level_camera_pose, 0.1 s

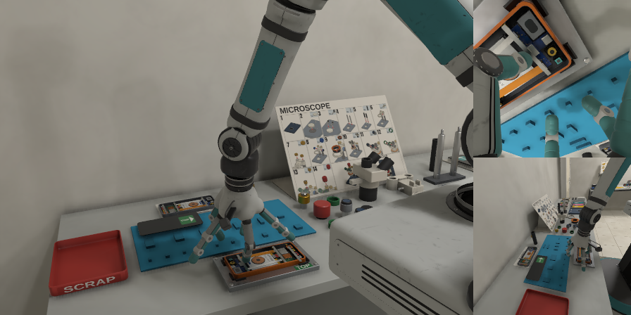R -14 456 791, -5 99 15, -34 -16 93, 77, tips 0 -48 148, 112 -37 129, 27 37 147, -27 37 147, -113 -36 129. Base. Camera 501, -1 31 95, 100 4 0
R497614448495599515466484593077t500500500i500500500m500500500r500500500l500500500 B500500500

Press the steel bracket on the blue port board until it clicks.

R506612451494599516466483593078t500499500i500500501m500500499r500500499
